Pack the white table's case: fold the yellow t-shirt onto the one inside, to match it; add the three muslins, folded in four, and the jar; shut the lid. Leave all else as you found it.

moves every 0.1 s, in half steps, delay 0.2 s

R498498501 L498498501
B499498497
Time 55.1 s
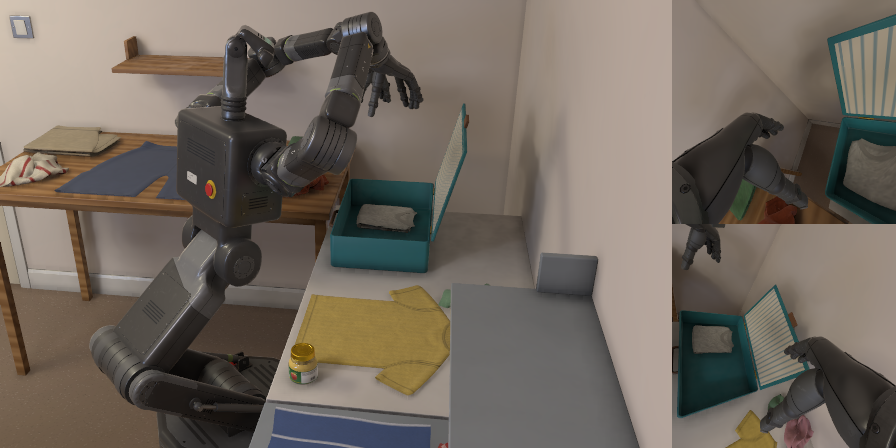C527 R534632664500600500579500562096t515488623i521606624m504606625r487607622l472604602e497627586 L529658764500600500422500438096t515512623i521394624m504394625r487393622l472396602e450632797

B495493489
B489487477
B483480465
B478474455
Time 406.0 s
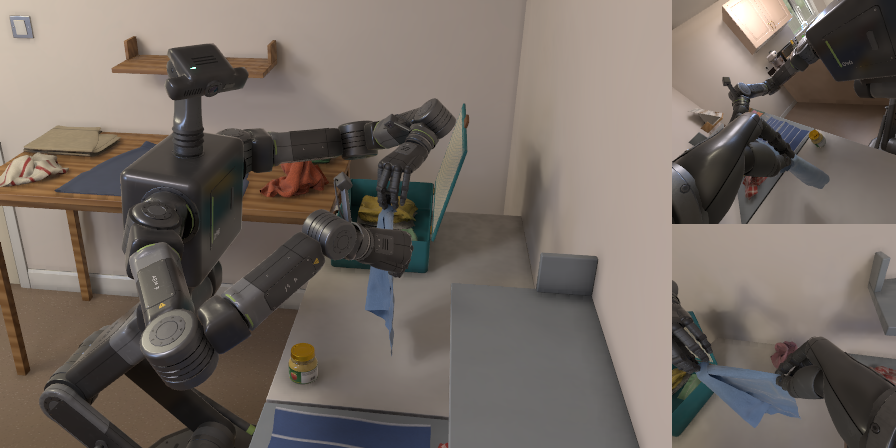C527 R527670553507565576600499492000t515547624i521556627m503544624r488547622l473549609e441670475 L528666604478594473559534573000t511457624i521453625m509446627r487453621l472451609e516661689

hold
hold
hold
hold
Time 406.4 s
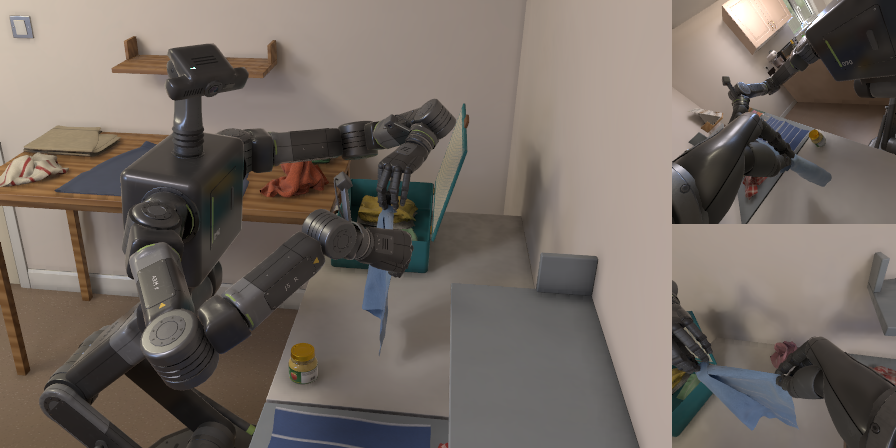C527 R527670553507565576600499492000t515547624i521556627m503544624r488547622l473549609e441670475 L528666604479594473559534573000t511457624i521453625m509446627r487453621l472451609e516661689

hold
hold
hold
hold
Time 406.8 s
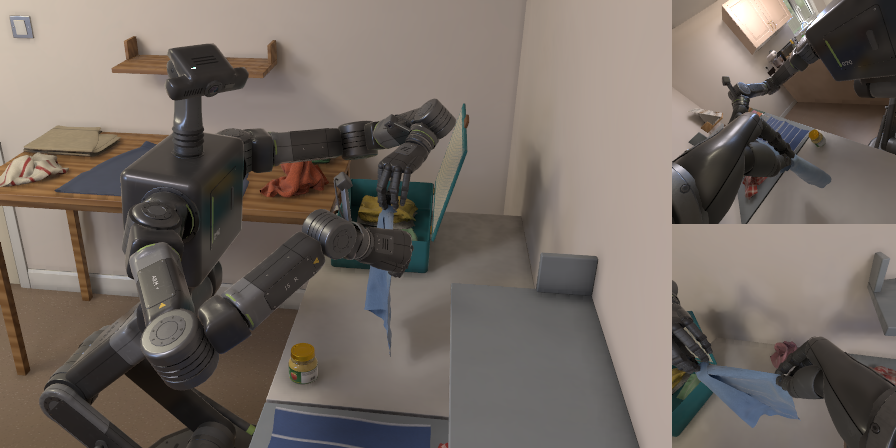C527 R527670553507565576600499492000t515547624i521556627m503544624r488547622l473549609e441670475 L528666604479594473559534573000t511457624i521453625m509446627r487453621l472451609e516661689

hold
hold
hold
hold
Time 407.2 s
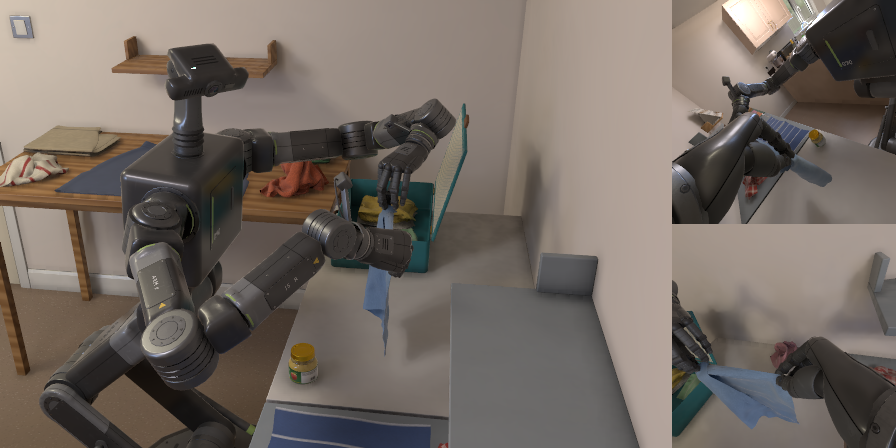C527 R527670553507565576600499492000t515547624i521556627m503544624r488547622l473549609e441670475 L528666604479594473559534573000t511457624i521453625m509446627r487453621l472451609e516661689

hold
hold
hold
hold
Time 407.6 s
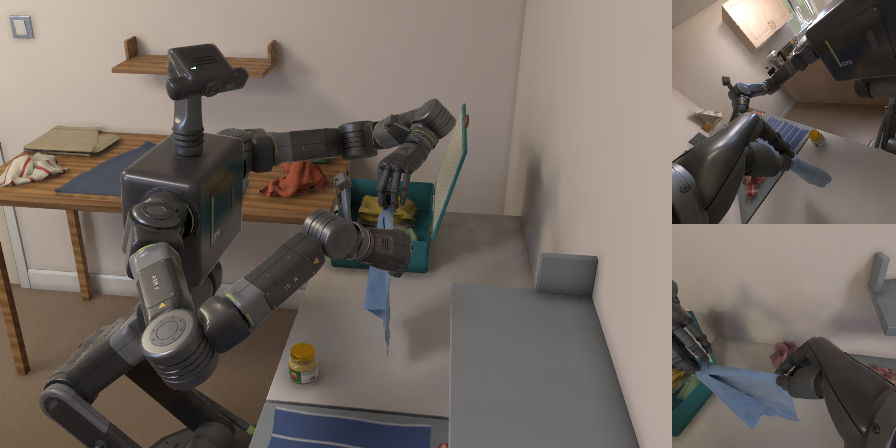C527 R527670553507565576600499492000t515547624i521556627m503544624r488547622l473549609e441670475 L528666604479594473559534573000t511457624i521453625m509446627r487453621l472451609e516661689

hold
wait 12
R498496501 L499500503498500501500
R497482503499498503500 L504514500493496505500
R495468504496496506500 L510530498487490510500
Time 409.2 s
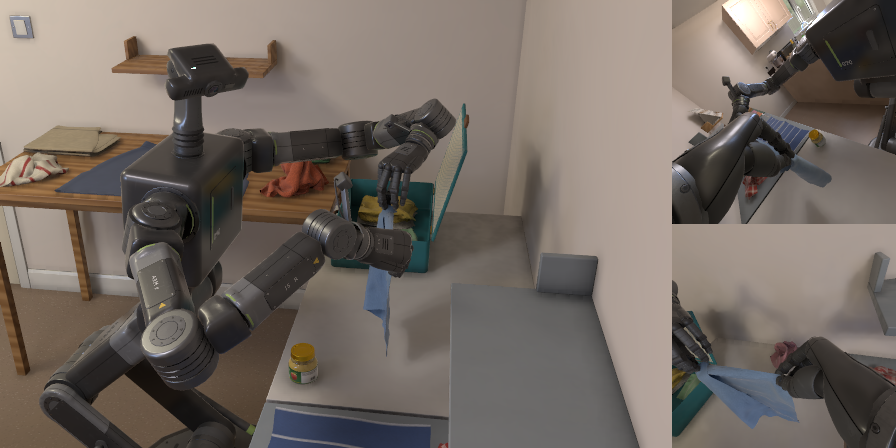C527 R527670553507565576600499492000t515547624i521556627m503544624r488547622l473549609e441670475 L528666604479594473559534573000t511457624i521453625m509446627r487453621l472451609e516661689

R497460508494494507500 L515542494484486513500
R497462508492496507500 L514542492482486514500
R497464508495496509500 L514542488481486512500
R496466506495496509500 L512542487481486512500
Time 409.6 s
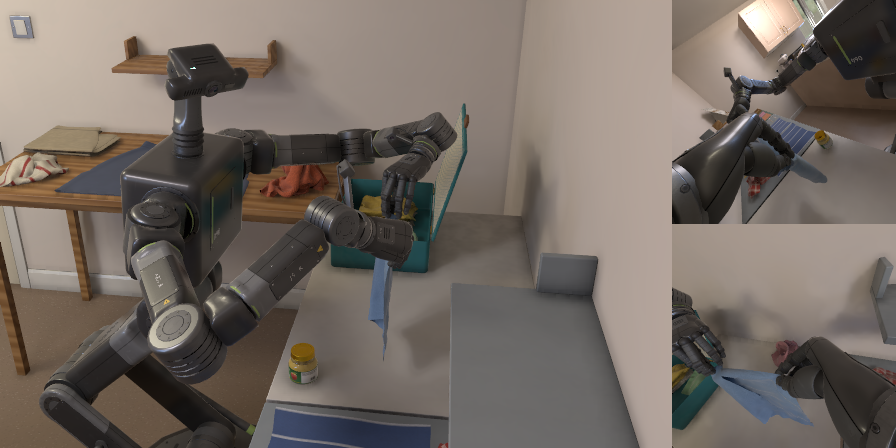C527 R527665554502567574600503495000t515547624i521556627m503544624r488547622l473549609e444667476 L530672602475590464552544573000t511457624i521453625m509446627r487453621l472451609e514667691

R497470508494496507500 L512540482483488511500
R497472508494496507500 L513540480484490509500e491534499
R497474510496498506500 L514540475486490508500
R497474510496498506500 L512540471488490507500
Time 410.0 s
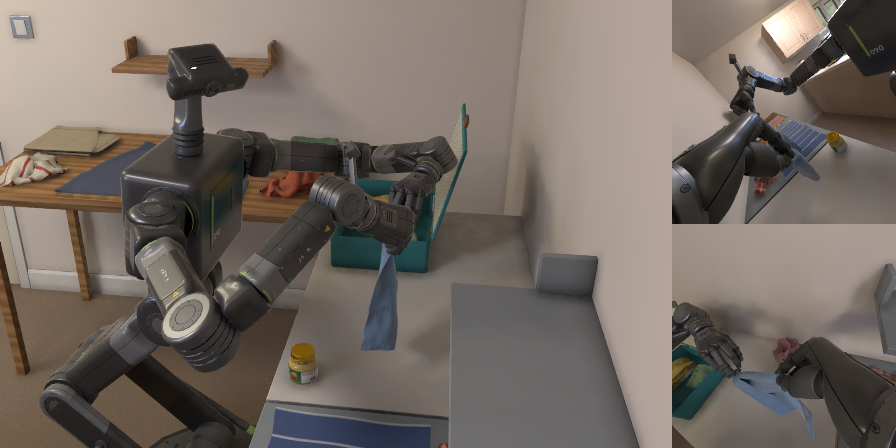C527 R526659555497570571600508497000t515548623i521557627m504542623r488547622l473549609e449664478 L533680598471582451542557571000t511457624i521453625m509446627r487453621l472451609e512676693

R496476510496498506500 L510540466488490507500
R496476510496498506500 L511540463487490505500
R498478512496500506500 L511542459485490506500
R498480512495500504500 L510540459488492507500
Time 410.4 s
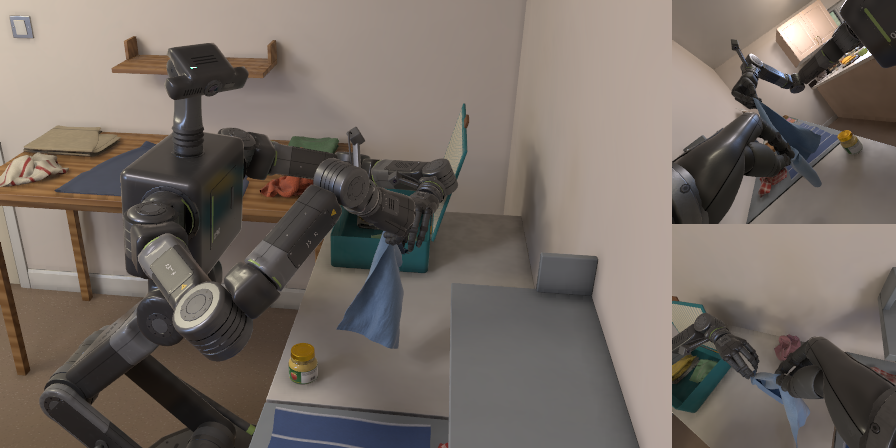C527 R526655557492572569599513498000t515548623i521557627m504542623r488547622l473549609e453660480 L536688592471576442534565568000t511457624i521453625m509445627r487453621l472451609e511683691

R499484507 L507528474493494505500
Lt511464478
R498492501502500499500
hold
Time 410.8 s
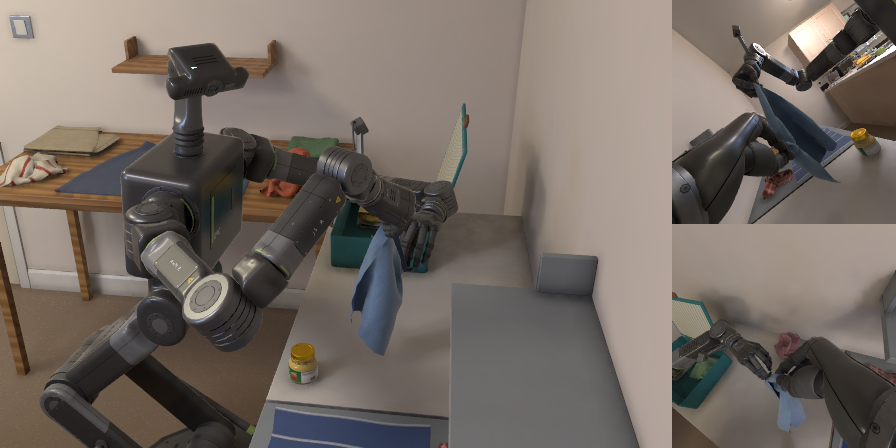C527 R526653558490573567599516498000t515548623i521557627m504542623r488547622l473549609e457657482 L538693585471570435529571564000t509454623i521455624m510443628r487453621l472451609e510690686

hold
hold
Lt510469482i498514492m495517491r500498501l500498500
Lt508488494i499499499m495507495r500491501l499491501
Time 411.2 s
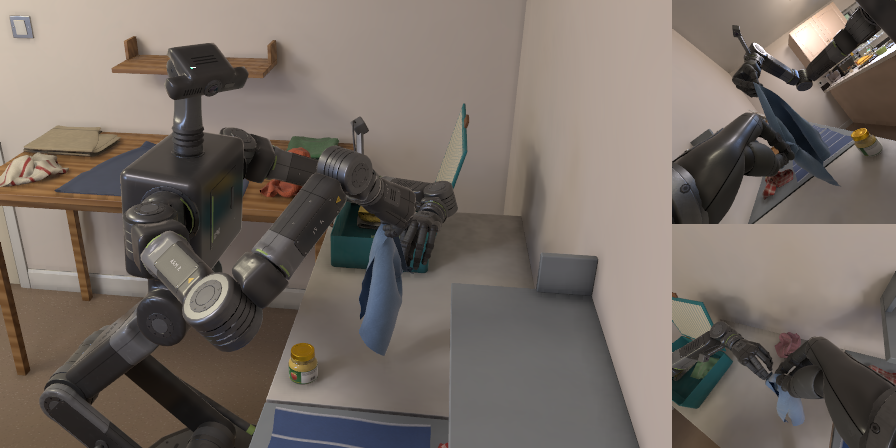C527 R526653559490573567599516498000t515548623i521557627m504542623r488547622l473549609e457657482 L537693585471570435528571564000t509454623i521455624m510443628r487453621l472451609e510690686

L499502503t507513501i500482502m496493497r500479502l499481501
Lt508523503i500478503m498489498r500480500l500479500
Lt506527503m498489498l501487499
Lt502514501i500489500m499493499
